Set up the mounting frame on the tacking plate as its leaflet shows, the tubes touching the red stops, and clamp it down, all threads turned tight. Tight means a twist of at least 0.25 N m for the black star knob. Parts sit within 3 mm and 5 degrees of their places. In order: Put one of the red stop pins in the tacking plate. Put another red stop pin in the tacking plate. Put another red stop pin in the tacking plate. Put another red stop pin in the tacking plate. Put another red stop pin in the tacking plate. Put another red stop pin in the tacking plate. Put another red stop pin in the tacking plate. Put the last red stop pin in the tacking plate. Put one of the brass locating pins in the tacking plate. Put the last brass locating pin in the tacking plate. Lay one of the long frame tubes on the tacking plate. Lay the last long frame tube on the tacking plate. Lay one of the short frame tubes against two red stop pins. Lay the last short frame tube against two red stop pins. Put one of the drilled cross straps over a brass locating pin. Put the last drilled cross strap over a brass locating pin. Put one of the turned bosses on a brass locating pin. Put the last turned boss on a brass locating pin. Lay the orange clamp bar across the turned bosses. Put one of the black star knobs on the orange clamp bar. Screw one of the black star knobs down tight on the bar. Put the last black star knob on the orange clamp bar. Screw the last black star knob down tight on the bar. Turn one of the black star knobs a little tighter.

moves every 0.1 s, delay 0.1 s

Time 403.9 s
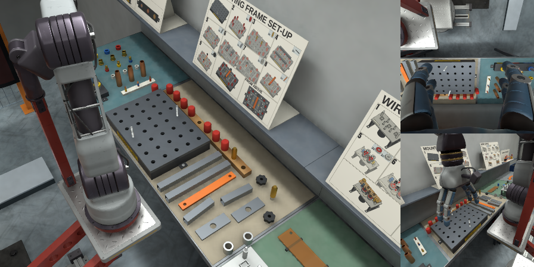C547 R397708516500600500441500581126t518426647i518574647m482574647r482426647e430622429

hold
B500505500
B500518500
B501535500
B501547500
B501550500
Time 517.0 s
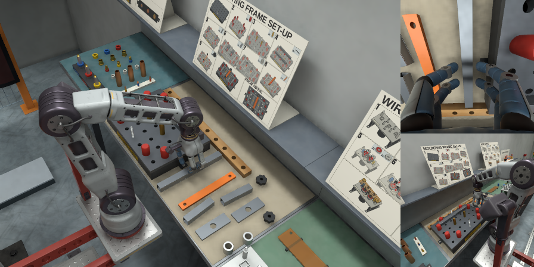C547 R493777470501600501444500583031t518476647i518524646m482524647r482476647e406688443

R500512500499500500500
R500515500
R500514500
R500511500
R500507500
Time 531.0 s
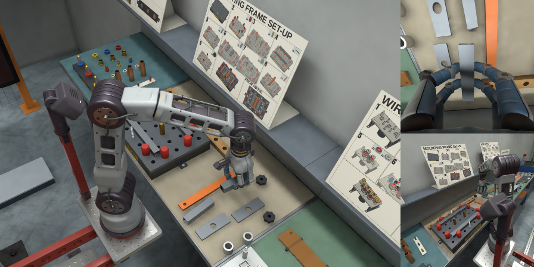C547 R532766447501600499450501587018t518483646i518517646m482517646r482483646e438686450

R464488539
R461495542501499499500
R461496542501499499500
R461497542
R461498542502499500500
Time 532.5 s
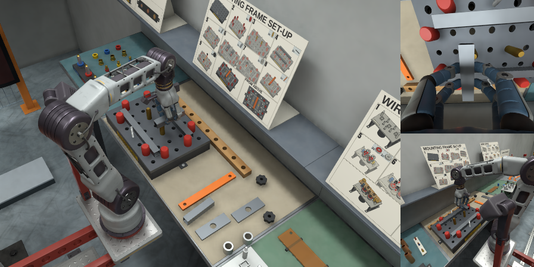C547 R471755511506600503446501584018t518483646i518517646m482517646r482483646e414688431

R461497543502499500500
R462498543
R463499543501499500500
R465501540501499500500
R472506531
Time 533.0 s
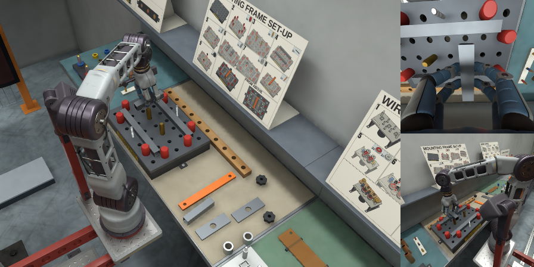C547 R450754533507600504444501583018t518483646i518517646m482517646r482483646e424687438

R481513521501499500500
R490521512
R495523506
R498516503
hold
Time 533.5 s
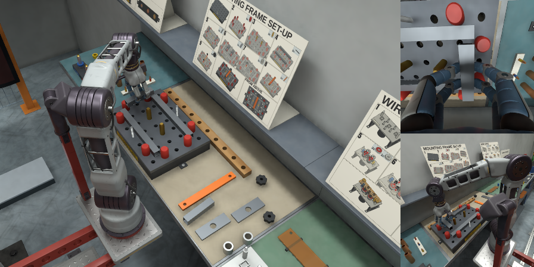C547 R441762542508600505443500582018t518483646i518517646m482517646r482483646e427686446

hold
hold
R501506500501500501500
R501512500
R500511499
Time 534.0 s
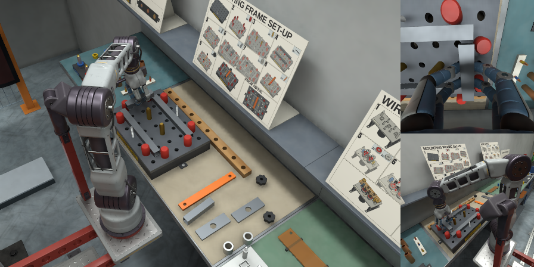C547 R441765543507600506443499582018t518483646i518517646m482517646r482483646e427686446

R498506498500500501500
R499506499498500504500t500531484i500456471r500541474
R500510501496500506500
R501513502497500505500
R500512501498500503500
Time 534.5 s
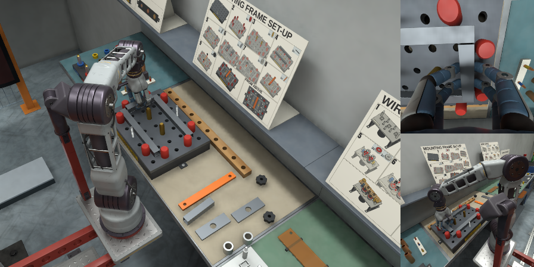C547 R440770543501600502443499582018t518483646i518517646m482517646r482483646e427686449

R500507501
R499503503
hold
hold
hold
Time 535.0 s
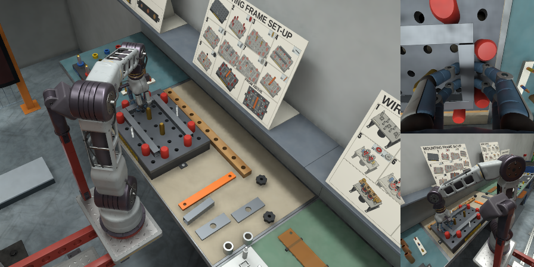C547 R440773543499600501443499582018t518483646i518517647m482517646r482483646e427686452

R499500500t500517493i500475488m500476489r500523490
Rt500501500i500499500m500499500r500501500
Rt500499500i500501500m500501500r500499500
hold
Rt500500499
Ri500501500m500501500r500500499
Rt500496500i500505500m500504500r500496500
Rt500494500i500507500m500507500r500494500
Ri500505500m500505500
Rt500498500m500502500r500497500
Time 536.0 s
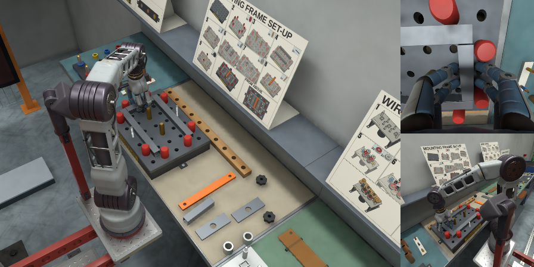C547 R440773543499600501443499582033t518475647i518524647m482524647r482476646e427686452

R500494500
R501483500
R502471498
R505460494
R513461485r500501500
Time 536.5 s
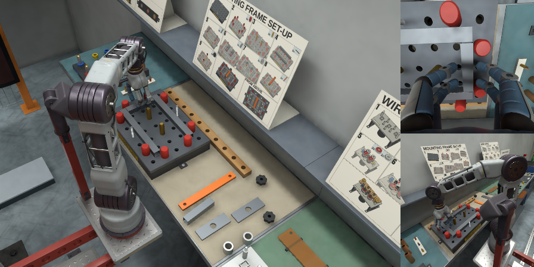C547 R440764543499600501443498582035t518475646i518525647m482525647r482474646e427686450

R523473473500499500500
R531487463
R534496459499498500500
R535501458
R536503458499499499500
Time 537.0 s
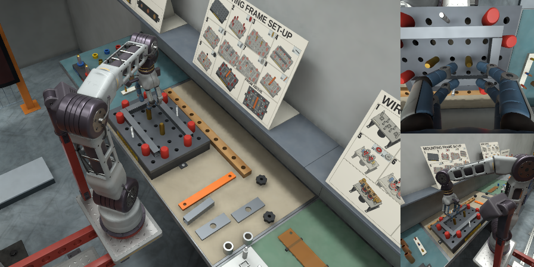C547 R455754526499600502441498581035t518475646i518525647m482525647r482475646e423687438

R535503456499499499500r500499500
R533503455499499499500
R532503455499499499500
R530503454499498499500
R528504452
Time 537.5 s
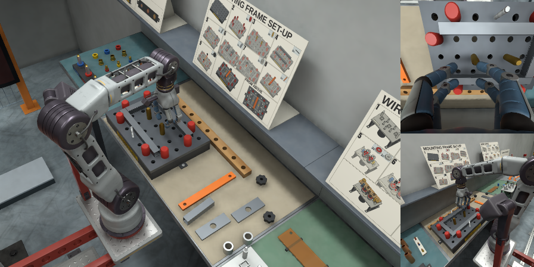C547 R473755503499600501440498580035t518475646i518525647m482525647r482475646e412688431

R526504451499499499500
R525504451499499499500
R522505450499499499500
R520505448499499499500m500501500
R518505447499499499500
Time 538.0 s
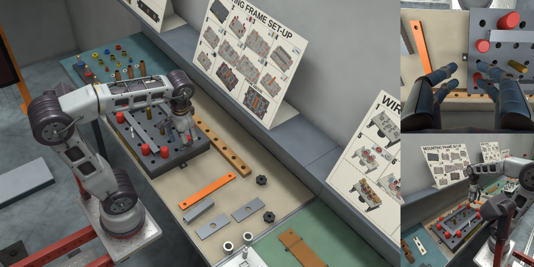C547 R486757477499600502438498579035t518475646i518525647m482525647r482474646e401690437

R516506447498498499500
R515506447
R514505447
R514505447499499499500
R514508448
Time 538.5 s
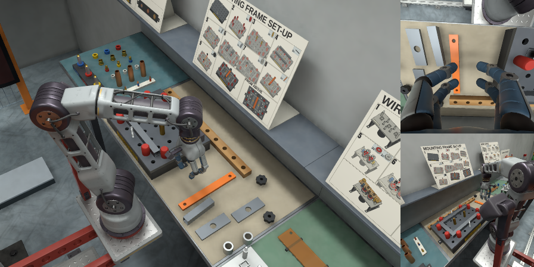C547 R495760449500600501437499577035t518475646i518525647m482526647r482474646e400689449

R513513451499499500500
R511521460499499500500
R508530472
R505534484
R503532493
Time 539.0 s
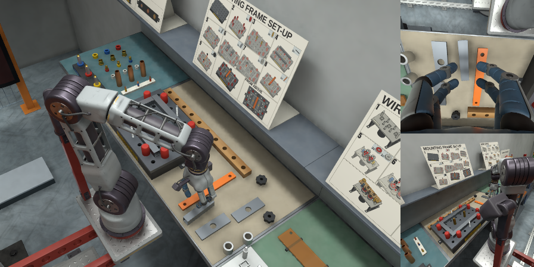C547 R501770429501600501435499576035t518475646i518525647m482526647r482474646e411687455

R501523498
R500511500
hold
hold
R500509500499499500500
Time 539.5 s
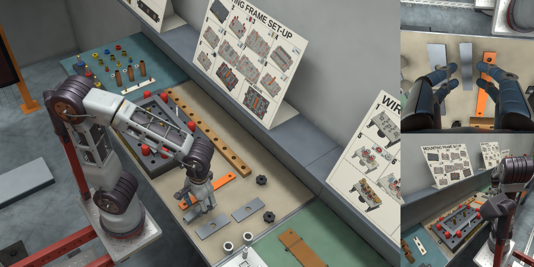C547 R501778428501600501435500576035t518475646i518525647m482526647r482474646e414687454

R500517500
R501518500
R500515500
R500509500
hold
